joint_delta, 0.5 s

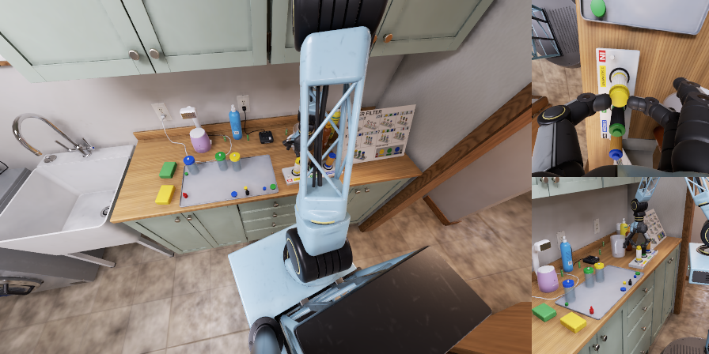R joints 9 22 -22 128 15 32 -32, 492 -238 1037, 0 0 -100, 98 -19 0, 23, tips 0 -26 159, 30 95 176, 0 21 160, -30 96 176. Torso joints 592. Camera 6 173 1733, 53 -24 -81, -41 -91 0

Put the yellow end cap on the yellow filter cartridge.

R512520512503514479487486t500515492i500500500m500477487r500500500
